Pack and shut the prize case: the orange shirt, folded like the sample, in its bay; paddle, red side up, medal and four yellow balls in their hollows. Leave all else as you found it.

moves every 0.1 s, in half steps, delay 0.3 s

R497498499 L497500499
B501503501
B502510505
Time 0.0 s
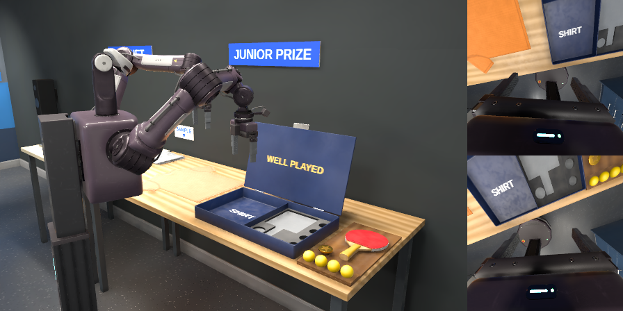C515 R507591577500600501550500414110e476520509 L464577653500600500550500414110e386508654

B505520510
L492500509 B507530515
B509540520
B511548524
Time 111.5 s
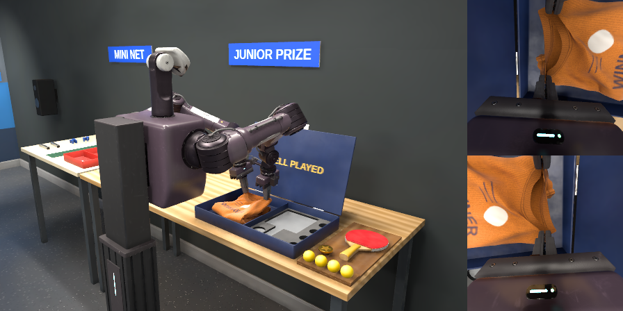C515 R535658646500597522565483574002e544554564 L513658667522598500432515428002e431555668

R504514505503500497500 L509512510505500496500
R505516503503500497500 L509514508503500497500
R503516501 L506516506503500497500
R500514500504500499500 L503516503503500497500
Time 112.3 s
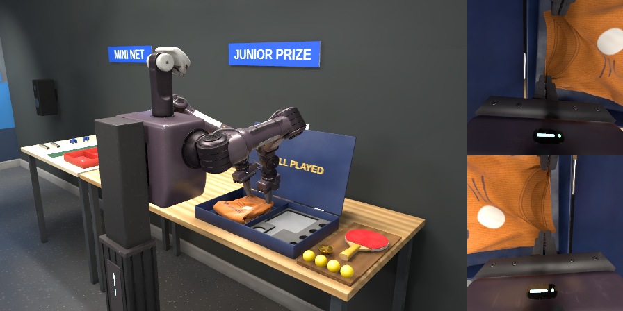C515 R537664648503596526564478573002e545559565 L517663671526597504433521429002e433559668

R499508498 L499508498
L499504498
hold
L499500498
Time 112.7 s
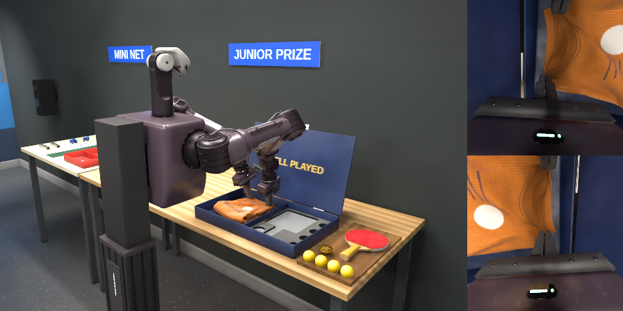C515 R537667648504596527564477573002e544559566 L517667672526596505433522429002e434561668

hold
R499500498502500499514 L499498498502500499514
R499498498 L499496498503500497500
R499496498503500497500 L499496496504500494500
R500494500 L497494499504500494500
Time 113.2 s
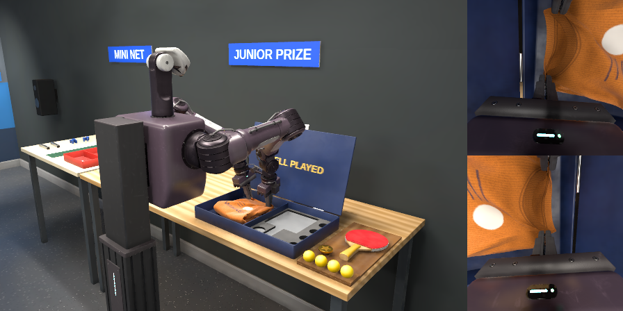C515 R537667648504596527564477573002e544559566 L517667672526596505433522429002e434561668

R500494500503500497500 L497494499505500496500
R503490501505500496500 L500490500505500496500
R505484503 L502482499
R503476503 L502474499
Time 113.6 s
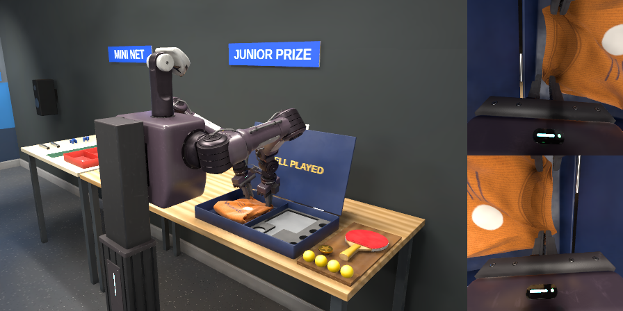C515 R537666649505596528564475573016e544559566 L517667672530595508434527430016e432561668

R500470500 L497470499e499480496
R498468492500502500500 L490470495
R494470483498506501500 L482470489499498503500
R495468477496506501500 L475468487497496505500
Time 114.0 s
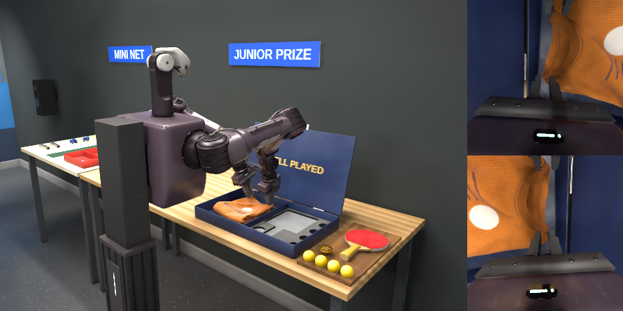C515 R538663649507595530563473572016e545557564 L517663672531595510434529430016e431557668

R493464471497506503500 L472464484497496505500
R490462468497506503500 L467462481497496505500
R490464461495506504500e502474480 L460464481496496506500
R488464456492504502500 L456464481494498508500
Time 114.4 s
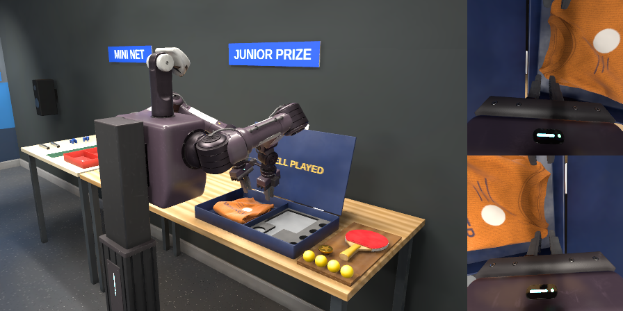C515 R537656646507596529566474570016e546552560 L513656670529595509435527429016e426553669

R488466451490500503500 L454464481494500508500
R489468447491498505500 L451466480496502508500
R490468444491498505500 L447470479497502509500e472478498
R490470442490500503500 L447472479495502510500e473476496
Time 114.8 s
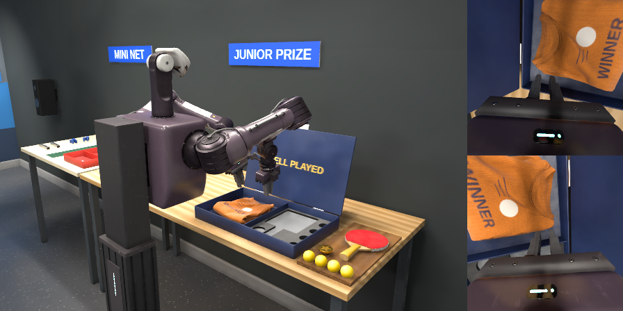C515 R535648637506597524569479569016e547546554 L504648666524597507435521427016e419548669

R490474442490500503500 L448474483494500508500
R490480444493498504500 L449478485496500508500
R492484448493498504500 L453482486496502508500
R493488452494500502500 L460486486498502507500
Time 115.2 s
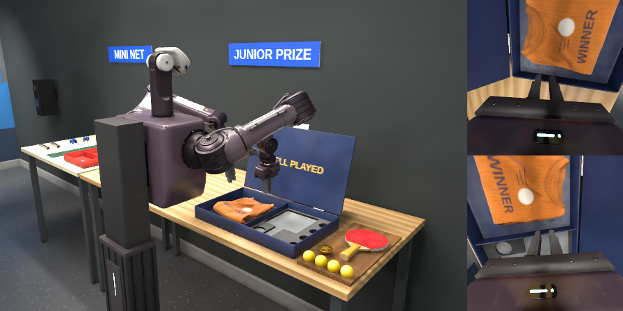C515 R533641625503598518569485571016e549542546 L493642662518598503433515427016e411544669

R495490459494500502500 L465490488497500505500
R496494476 L479494492
hold
hold
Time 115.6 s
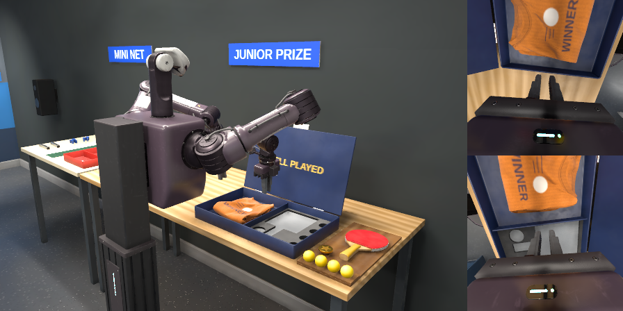C515 R531638615500599514569490572016e550540538 L483638659513599501432510427016e404542669

hold
R487502498e495496512 L499504490
R475506500498500501500 L500510479499500503500
R469512502497500503500 L500514473
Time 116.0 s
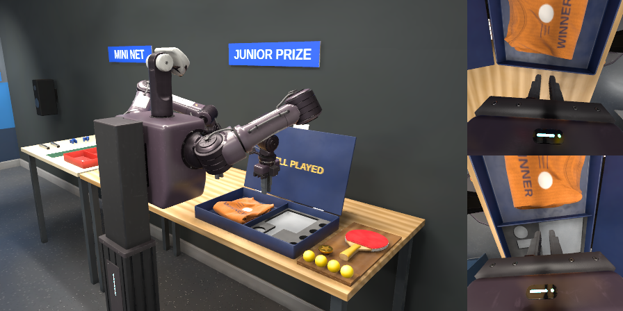C515 R531638613500599512569491572016e550540538 L482638659513599500432509427016e404542669

R465516503 L500518473497500503500
R463520503499500503500 L502520472497502503500
R463524503497500503500 L501524470497500503500
R463526503497500503500 L500528468497500503500
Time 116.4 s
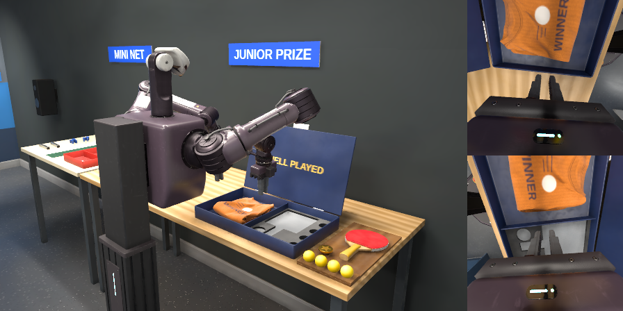C515 R526640613498599511569494572016e550541542 L482640655511599499432507427016e407543669

R463530502497498503500 L499532471497500503500
R466534500497498503500 L500534473495500504500
R470536499497500503500 L499536477e525514500
R474538498497500503500e493518530 L500538481499502503500
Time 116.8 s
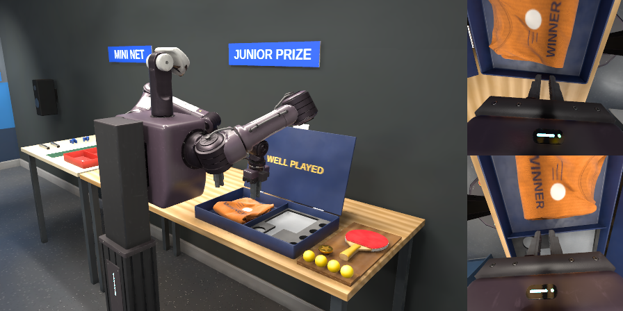C515 R518646615496600509569496572016e549544549 L482646649508600497432503427016e412546670

R479538499 L498540482
R481540500 L498540486
R483544499499500498500 L498542488
R487542498 L498540488
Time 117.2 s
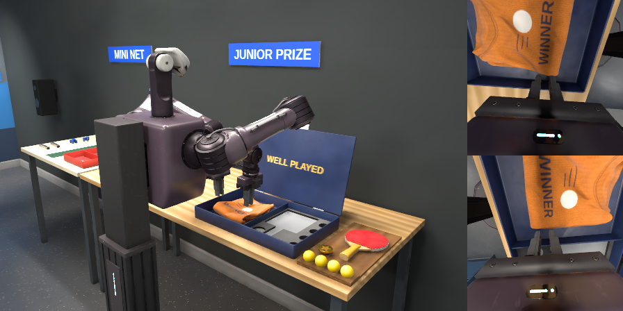C515 R512654615494600506569500573016e548548555 L482655644506600495431500428016e418550670

R489540497 L499538490
R491536497500500500500 L498534494503498501500
R493530498 L499528496
R497518497 L499516496
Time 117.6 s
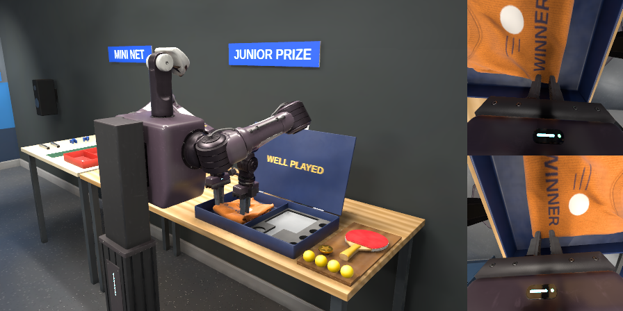C515 R508664615495600505569500573016e547554560 L482664642506600494431500428016e421555671

R499502498 L499502498
R499482498e497488499 L497486499
R499464498e494472496 L497474499
R499454498e497472490 L499466498
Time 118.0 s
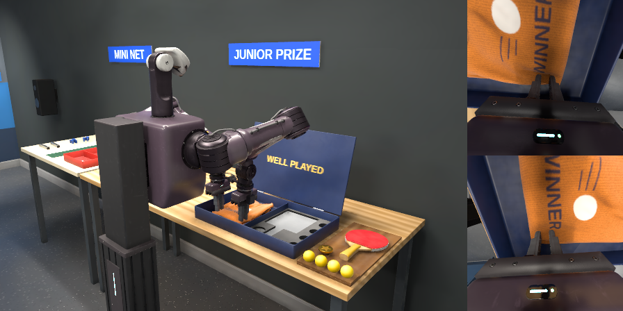C515 R507669615495600505569500573016e547557562 L482669641505600495432500427016e423557671

R499450496 L499460498
R503448495500504500500 L499456498e492472494
R506450494498506501500 L497456499
R510452491498508501500 L494456502
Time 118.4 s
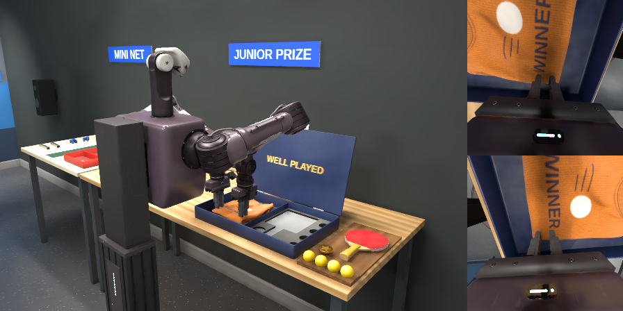C515 R507661615495600505569500573016e546551559 L482664642505600495432500427016e421554671

R514454485500510500500 L491456505
R521454481500510500500 L483454507
R526458477498508501500 L478456511
R530462476498508501500e508480460 L475458514
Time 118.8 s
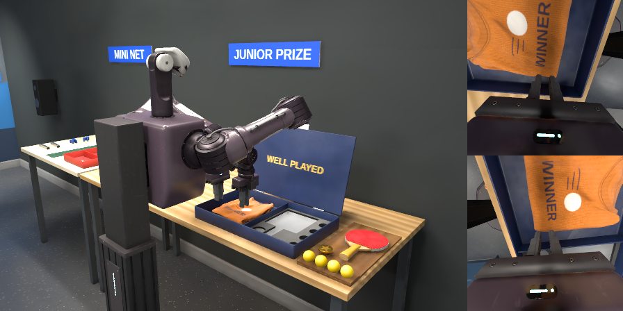C515 R509651613495600505572500569016e548546553 L481654642505600495432500427016e416548670

R533468472500508500500e509482455 L472462517
R534474470500506500500 L470466518
R535480472500506500500 L471470516
R532486475500506500500 L473474515
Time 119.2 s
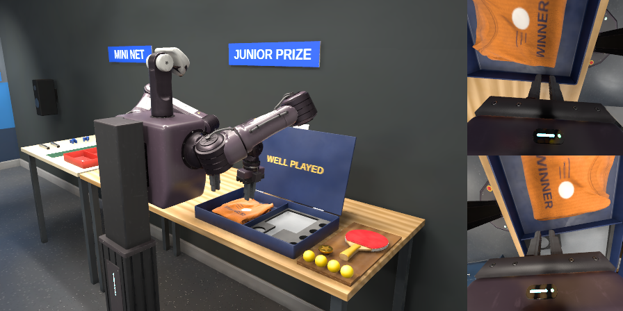C515 R515642609495600505577501564016e550541543 L477645645505600496432500427016e407544670

R526492477498506501500 L479478513
R515496487 L488488508e488492495
R504498494 L494496502
hold
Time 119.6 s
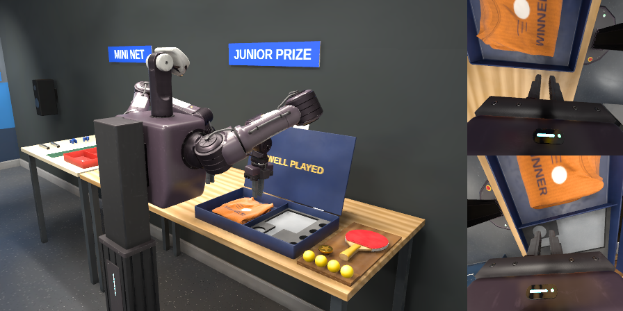C515 R523638603495600505580501561016e552541534 L471639649505600495432500427016e399543669

hold
R511500490500506500539
R524498482500512500500
R532498477500516500500e504500473
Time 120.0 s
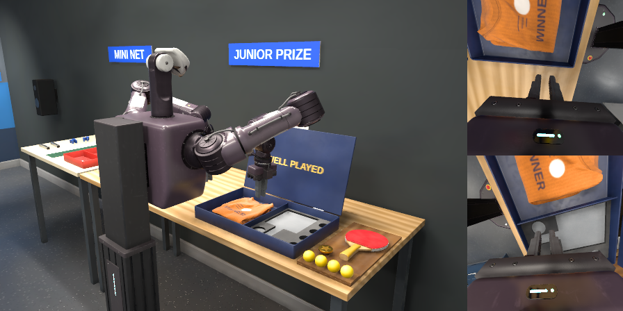C515 R524638602495600504580502560016e552541533 L470638650505600495432500427016e398542669

R538500473500518500500
R541500472497520499500
R543498469497522499500
R546498468498524501500
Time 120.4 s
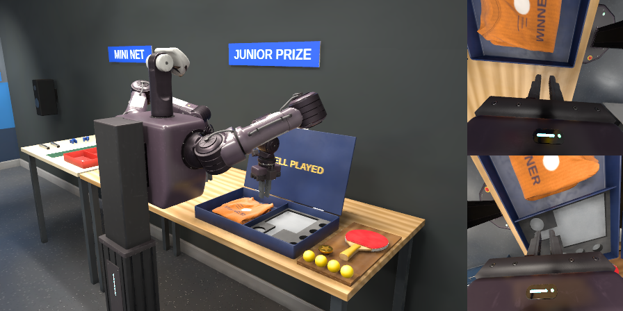C515 R530638598495600505586502552018e553542527 L470638650505600495432500427016e398542669

R550500467498526501500
R552500464497528499500
R553498464499528498500e499508465
R555498463497528499500e499506465
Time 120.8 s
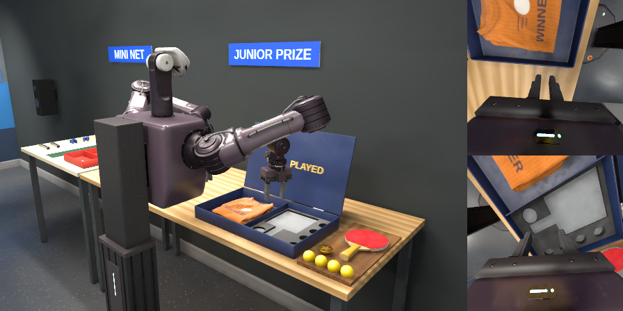C515 R540638592495600504593503536055e554545518 L470638650505600495432500427016e398542669

R557498463498528501500e498510469
R557498463498530501500
R559498460497530499500
R559498462497530499500
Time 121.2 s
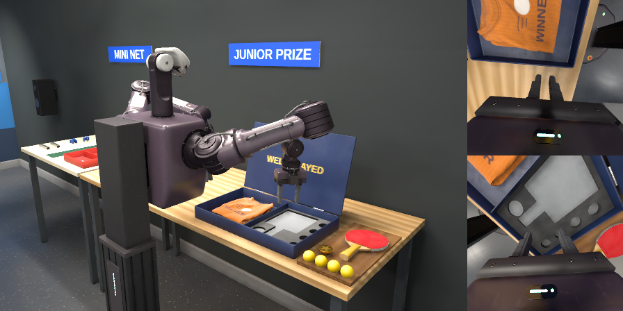C515 R552638584496600504599503515055e554547509 L470638650505600495432500427016e398542669

R559500462497530499500
R559500460497530499500
R561502461497530499500e498504488
R561504461497530499500e499504492
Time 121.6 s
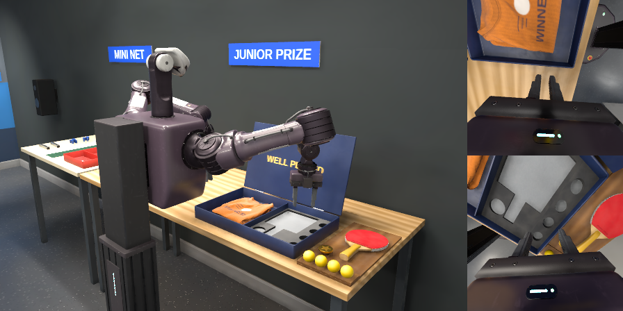C515 R566638575497600503600503492055e553550502 L470638650505600495432500427016e398542669

R559508462497530499500e501506496
R557514461497530499500e501508497
R555514463499528496500
R552516466499526496500
